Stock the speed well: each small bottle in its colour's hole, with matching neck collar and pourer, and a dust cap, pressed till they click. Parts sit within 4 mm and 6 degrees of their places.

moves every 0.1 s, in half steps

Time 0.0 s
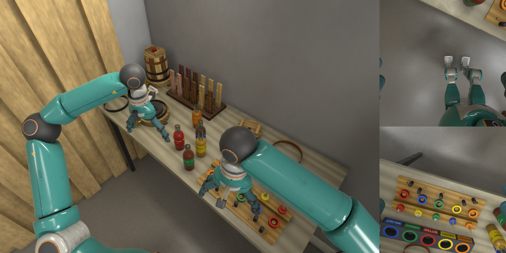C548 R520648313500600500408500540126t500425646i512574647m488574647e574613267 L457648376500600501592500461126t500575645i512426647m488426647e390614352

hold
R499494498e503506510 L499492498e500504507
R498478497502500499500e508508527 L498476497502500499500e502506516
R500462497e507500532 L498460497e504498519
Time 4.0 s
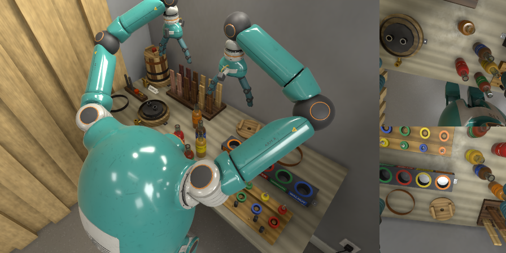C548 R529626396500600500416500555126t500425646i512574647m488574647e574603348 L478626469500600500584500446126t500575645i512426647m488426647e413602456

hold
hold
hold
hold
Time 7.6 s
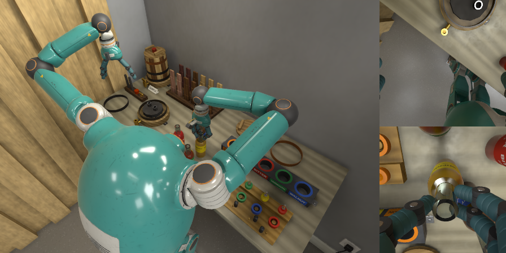C548 R504696412500600500427500569017t500483646i512520647m488516647e568627373 L411644463500600500599500486126t500575645i512426647m488426647e349615432

Rt500516492i500485495m500485493
Rt500517492m500485493
Rt500515493m500486495
hold
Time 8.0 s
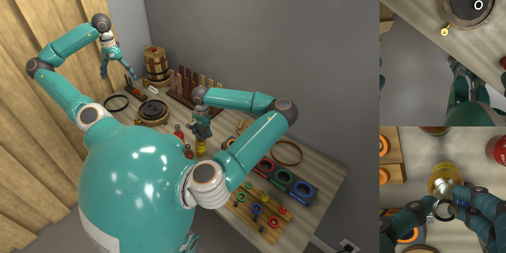C548 R504696412500600500427500569014t500485645i512518646m488514646e568627373 L411644463500600500599500486126t500575645i512426647m488426647e349615432

Rm500488496
hold
R500496500
R500480500
R502462499
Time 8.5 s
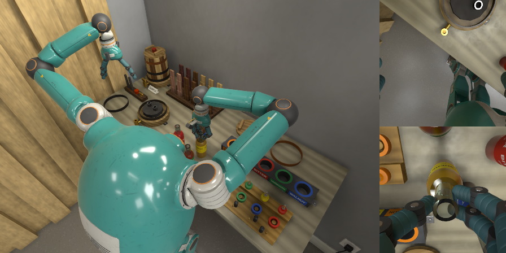C548 R504695412500600500427500569014t500485645i512518646m488514646e568626373 L411644463500600500599500486126t500575645i512426647m488426647e349615432

R506444498t500517493i500486495m500485494
R518434497t500516493m500486494
R548438491t500518492i500485495m500485494
R582450486501500502500t500520491i500483494m500483493
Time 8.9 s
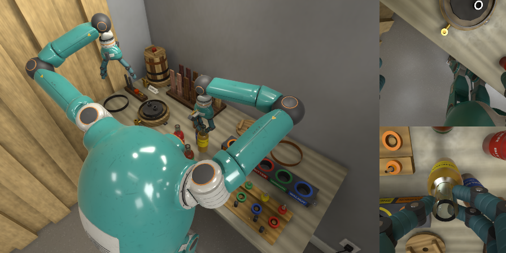C548 R509682411500600500427500569014t500485645i512518646m488514646e570620367 L411644463501600500599499486126t500575645i512426647m488426647e349615432

R603468480t500521489i500482493m500482492
R608480481501500502500t500521490e546498411
R610490480e540502413
R608496481e533506418
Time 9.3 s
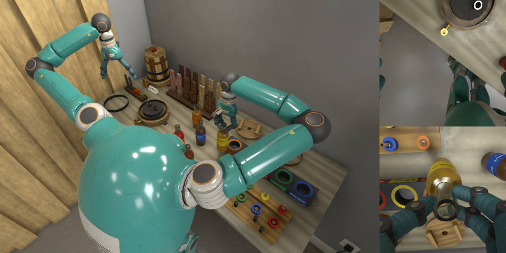C548 R532678407499600502427498569013t500485645i512518646m488513646e580620349 L411644463501600500599499486126t500575645i512426647m488426647e349614432

R608504481500500500500e527510422
R607502482e520506427
R597506482501500502500e514508439 L500500500
R579512486e511510454
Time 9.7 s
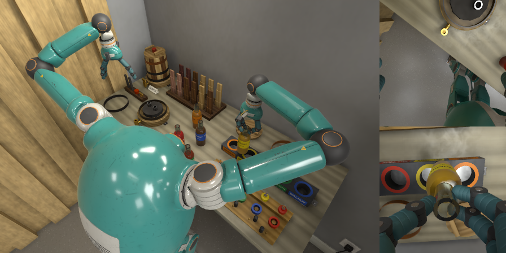C548 R552679404498600502427497569013t500485645i512518646m488513646e585622333 L411644463500600500599500486126t500575645i512426647m488426647e349615432

R554510492
R529514496
R510508497
R502502499
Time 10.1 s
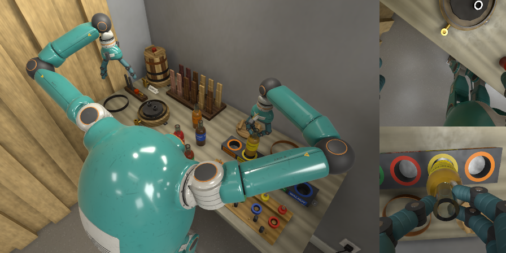C548 R562682402497600502427497569013t500485645i512518646m488513646e586624329 L411644463500600500599500486126t500575645i512426647m488426647e349615432

hold
hold
R498502501
R497506502500500497500
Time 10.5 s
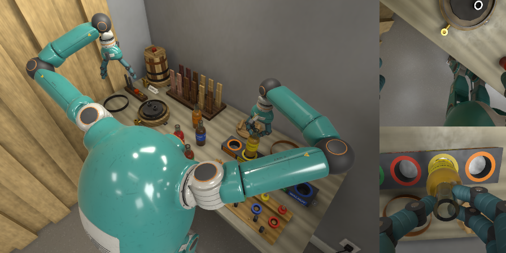C548 R562682402498600502427497569013t500485645i512518646m488513646e586624329 L411644463500600500599500486126t500575645i512426647m488426647e349615432

R498508504
R498508504
R498508501
R499508498
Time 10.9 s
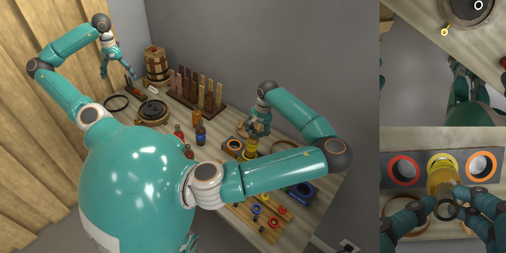C548 R562685403499600502427498569013t500485645i512518646m488513646e586625330 L411644463500600500599500486126t500575645i512426647m488426647e349615432

R500510500
R500512500
R500518500
R500524500
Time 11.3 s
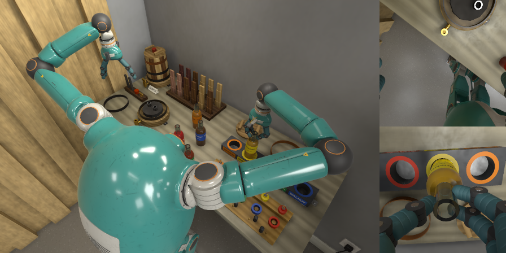C548 R562688403499600502427498569013t500485645i512518646m488513646e586626330 L411644463500600500599500486126t500575645i512426647m488426647e349615432

R500530500
R500528500
R500522500
R500516500
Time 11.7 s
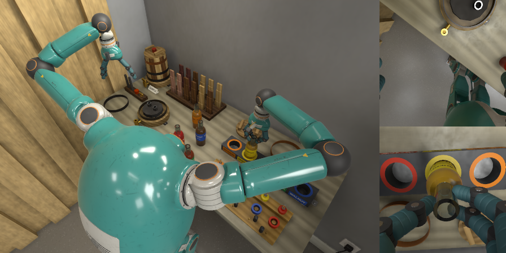C548 R562694403499600502427498569013t500485645i512518646m488513646e587629331 L411644463500600500599500486126t500575645i512426647m488426647e349615432

R500508500
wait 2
R500502500t500510496i500490497m500491497
R500504500t500499500i500499500m500499500
Rt500498500i500502500m500501500
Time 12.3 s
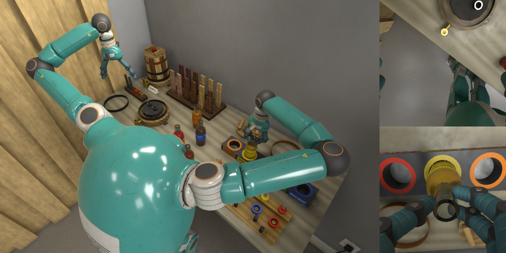C548 R562695403499600502427497569016t500483645i512519647m488514647e587629331 L411644463500600500599500486126t500575645i512426647m488426647e349615432

Rt500498500i500503500m500503500
Rt500497500i500504500m500504500
R500498497t500492500i500508500m500510500
R499480498t500490501i500509500m500514500
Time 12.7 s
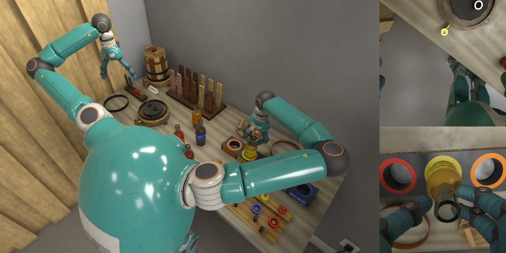C548 R562695403499600502427498569023t500480645i512523647m488519647e587629331 L411644463500600500599500486126t500575645i512426647m488426647e349615432

R497458502i500505500
R485440516t500495500m500505500e492472516
R467432532t500498500e488468537
R446446551
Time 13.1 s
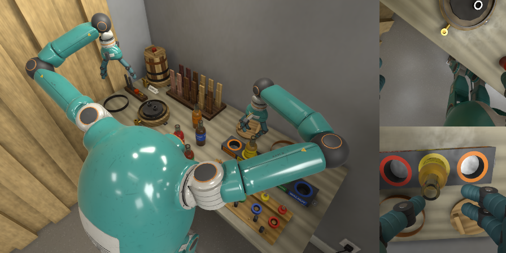C548 R559684406499600502427498569039t500472645i512528647m488529647e585624334 L411644463501600500599500486126t500575645i512426647m488426647e349614432

R429468566m500499500
R422482573
R421490574
R422498573499500498500e454496595
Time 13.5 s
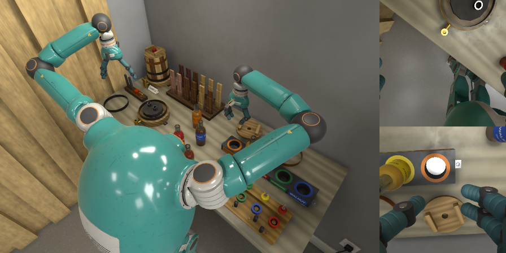C548 R543679421499600502427498569039t500472645i512528647m488528647e579623354 L411644463500600500599500486126t500575645i512426647m488426647e349615432

R421502574e447496592
R421506574e442500589
R422510573500500500500e437506582
R424510575e432506579
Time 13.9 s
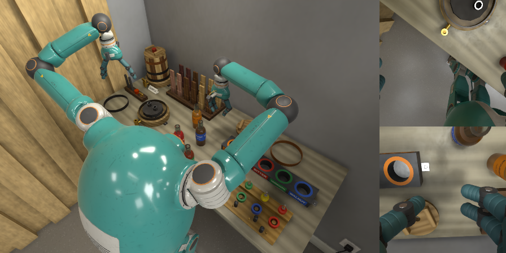C548 R524680438500600500427500569039t500472646i512528647m488528647e566623373 L411644463500600500599500486126t500575645i512426647m488426647e349614432

R422512573500500500500e424508575
R422518573e420514570
R426516571e415512564
R434522562
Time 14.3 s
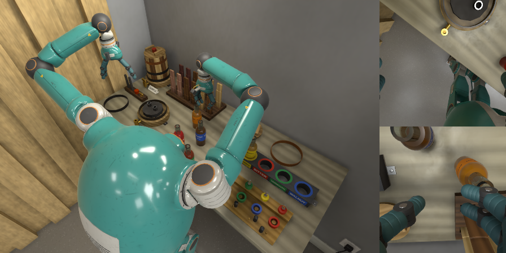C548 R509684452500600500427500569039t500472645i512528647m488528647e549626389 L411644463500600500599500486126t500575645i512426647m488426647e349614432

R444520552
R462518536
R477514522500500500500
R491506512
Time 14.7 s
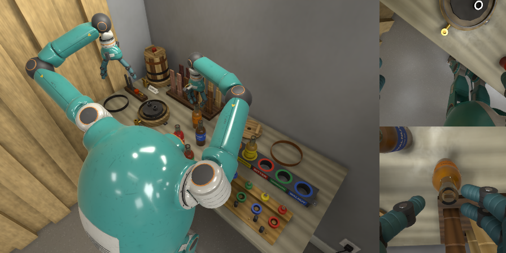C548 R500688461500600500427500569039t500472646i512528647m488528647e537629395 L411644463500600500599500486126t500575645i512426647m488426647e349614432

R497502502
hold
hold
R502514503t500504500i500495500m500495500
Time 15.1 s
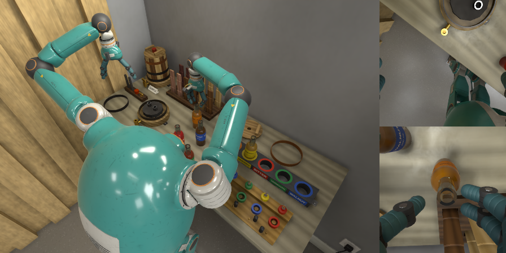C548 R500688461500600500427500569039t500472646i512528647m488528647e536629395 L411644463500600500599500486126t500575645i512426647m488426647e349614432

R502528503t500505500
R502536503t500505500i500495500m500495500
R501532502t500505500i500495500m500495500
R500526500t500505500i500495500m500495500
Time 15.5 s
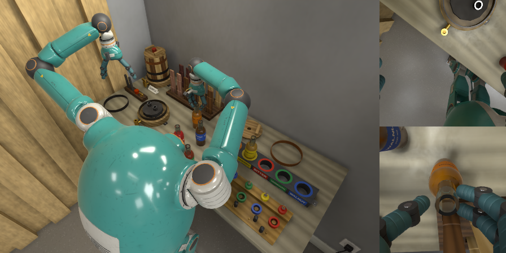C548 R500695461500600500427500569027t500478645i512522647m488522647e536633396 L411644463500600500599500486126t500575645i512426647m488426647e349614432

R500516500t500505500i500495500m500495500
R500508500t500505500i500500499m500495500
Rt500505500i500501500m500495500
Rt500505500m500495500
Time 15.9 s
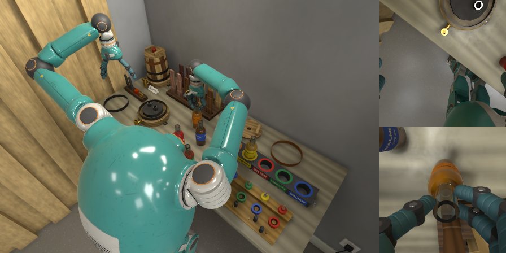C548 R500696461500600500427500569019t500483646i512521647m488517647e536634396 L411644463500600500599500486126t500575645i512426647m488426647e349614432

Rt500501500i500499500m500498500
Rt500508497i500492498m500492497
Rt500516492i500485495m500485494
Rt500522488i500481493m500481491
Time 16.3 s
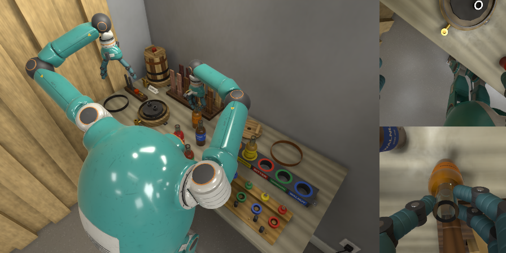C548 R500696461500600500427500569015t500485645i512519646m488515646e536634396 L411644463500600500599500486126t500575645i512426647m488426647e349614432

Rt500519490i500485494m500485493
Rt500515494i500487496m500488496
Rm500488496
hold
R500498500
hold
R500496500
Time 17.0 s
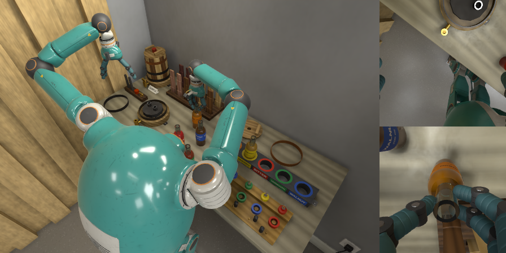C548 R500696461500600500427500569014t500486645i512519646m488515646e536634396 L411644463500600500599500486126t500575645i512426647m488426647e349614432

hold
hold
hold
R500478500
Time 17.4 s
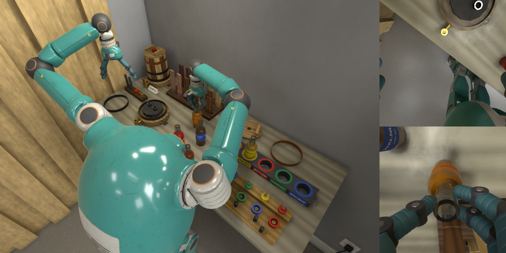C548 R500696461500600500427500569014t500485645i512519646m488515646e536634396 L411644463500600500599500486126t500575645i512426647m488426647e349614432

R500458497e502470496
R510444490
R524444475t500517492i500485495m500486495
R548450454501502502500t500519491i500483494m500484494
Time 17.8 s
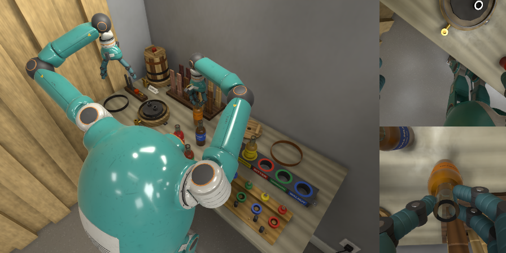C548 R503686459500600500427500569014t500485645i512519646m488515647e540628394 L411644463500600500599500486126t500575645i512426647m488426647e349615432

R570460433t500521489i500482493m500483493
R581472422e598480431
R583478420e591482424
R583484420501500502500e584488419
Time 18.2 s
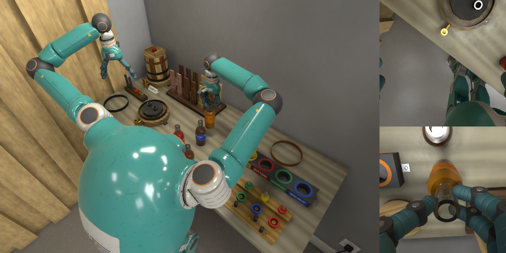C548 R519680444499600501428499569013t500486645i512519646m488514646e560624380 L411644463500600500599500486126t500575645i512426647m488426647e349615432

R583486420e578492414
R582492419e568496411
R581496422e560498410
R574500429e549500416
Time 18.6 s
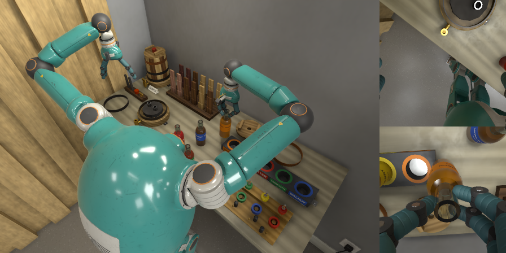C548 R537678427499600502428497569013t500486645i512519646m488514647e575622361 L411644463501600500599499486126t500575645i512426647m488426647e349614432

R563510440498500501500e539506426
R541516462e524506449
R520518480
R505514494
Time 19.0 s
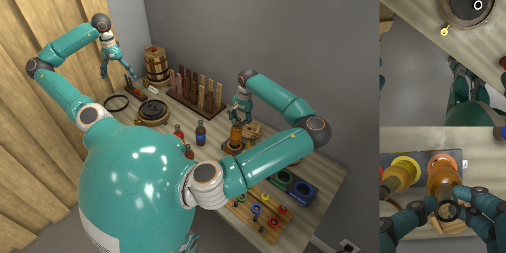C548 R546682417498600502428497569013t500486645i512519646m488514646e581624350 L411644463500600500599500486126t500575645i512426647m488426647e349614432

R500502500
hold
hold
R498504501
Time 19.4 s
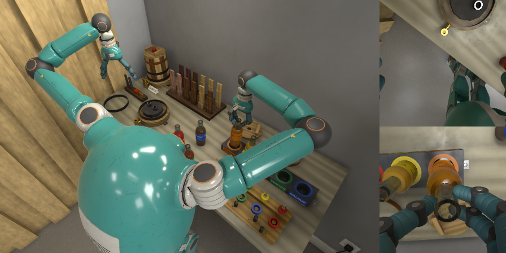C548 R546682417498600502428498569013t500486645i512519646m488514646e581624350 L411644463500600500599500486126t500575645i512426647m488426647e349614432

R500510503
R501512502
R500510500
R499512498500500497500
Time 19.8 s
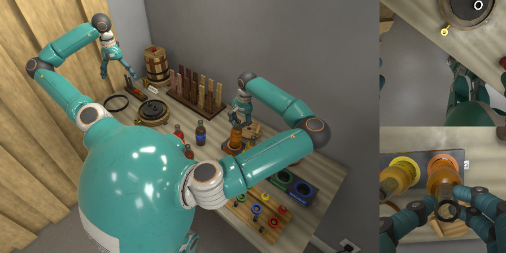C548 R546685418498600501428498569013t500486645i512519646m488514646e581625350 L411644463500600500599500486126t500575645i512426647m488426647e349614432

R500514500
R500518500500500500500
R500524500
R500528500
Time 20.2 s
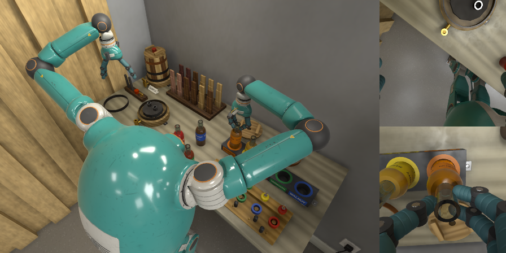C548 R546689418499600502428498569013t500486645i512519646m488514647e582628350 L411644463500600500599500486126t500575645i512426647m488426647e349614432

R500530500
R500524500
R500516500
R500506500
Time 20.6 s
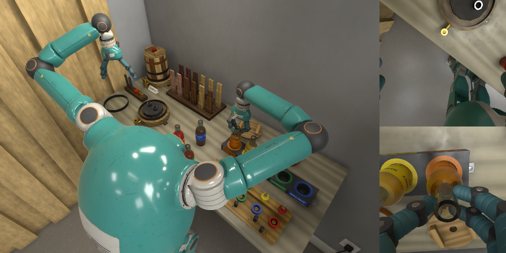C548 R546694418499600501428498569013t500486645i512519646m488514647e582630351 L411644463500600500599500486126t500575645i512426647m488426647e349614432

hold
hold
hold
R500500500t500510496i500490497m500491497
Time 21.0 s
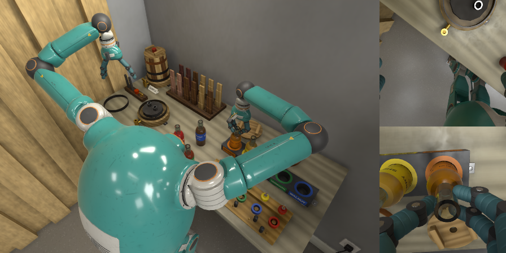C548 R546695418499600502428498569013t500486645i512519646m488514646e582631351 L411644463500600500599500486126t500575645i512426647m488426647e349614432

Rt500501500i500499500m500499500
Rt500499500i500501500m500501500
R499500498t500498500i500503500m500503500
Rt500497499i500504499m500504499
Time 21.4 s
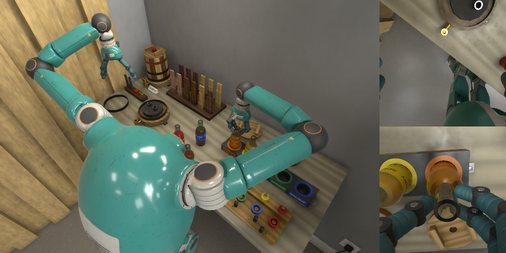C548 R546695418499600502428498569017t500484645i512521647m488516647e582631351 L411644463500600500599500486126t500575645i512426647m488426647e349614432

R500498500t500491500i500508500m500509500
R500482500t500488500i500510499m500513499
R497462500i500505500m500512499
R487442502t500495500i500501500m500505500
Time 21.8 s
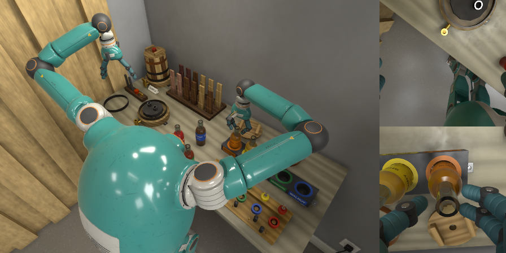C548 R546691418499600502428498569038t500473645i512529646m488528646e582629351 L411644463500600500599500486126t500575645i512426647m488426647e349614432

R472432509m500500501e485462516
R444446519
R419470526499500498500i500499500m500498500
R406494528
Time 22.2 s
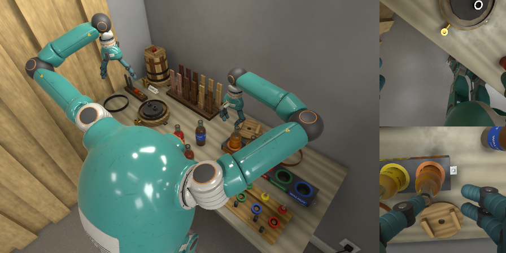C548 R535681421499600501428499569039t500472645i512528646m488528647e577623358 L411644463500600500599500486126t500575645i512426647m488426647e349614432

R403506530
R407516530498500501500
R412520529e449500566
R424520525500500500500
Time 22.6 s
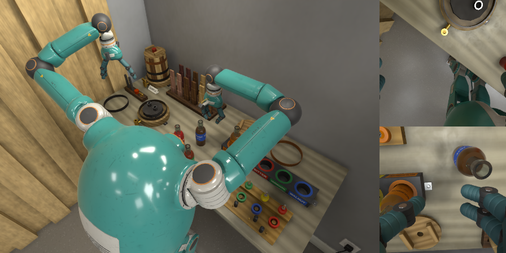C548 R517683426499600500428499569039t500472645i512528646m488527647e567623373 L411644463500600500599500486126t500575645i512426647m488426647e349614432

R437520520
R457518512
R476516508500498500500
R490510503
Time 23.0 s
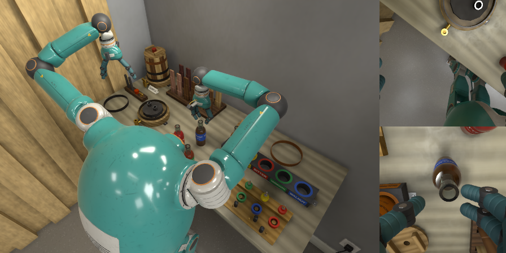C548 R505687430500600500428500569039t500472645i512528646m488527647e560625380 L411644463500600500599500486126t500575645i512426647m488426647e349614432

R496504501500500500500
R500500500
hold
hold
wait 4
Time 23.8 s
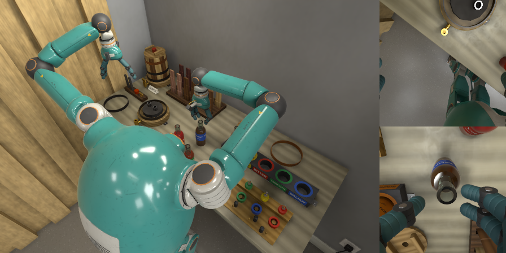C548 R505688430500600500428500569039t500472645i512528646m488527647e560625380 L411644463500600500599500486126t500575645i512426647m488426647e349614432

R501514502t500504500i500495500m500495500
R501528502
R500536500t500504500m500495500
R500534500t500504500i500495500m500495500
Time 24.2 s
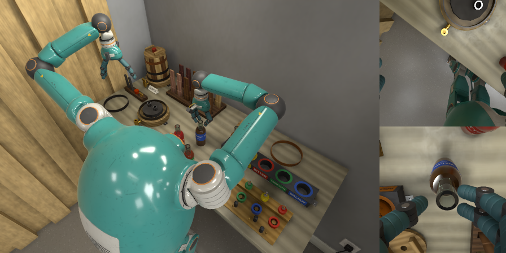C548 R505692430500600500428500569031t500475645i512524646m488523647e560628381 L411644463500600500599500486126t500575645i512426647m488426647e349614432

R500524500t500504500i500495500m500495500
R500514500t500504500m500495500
R500508500t500504500i500501500m500495500
Rt500504500m500495500
